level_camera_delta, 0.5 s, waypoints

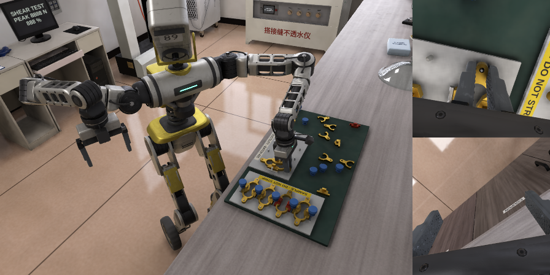R -341 584 669, 0 100 0, 87 0 49, 110. L 249 847 828, 14 99 -9, -53 0 -85, 15. Base. Camera 881, -5 63 78, 100 8 0

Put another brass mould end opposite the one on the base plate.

L500501500500500501525 B500500500
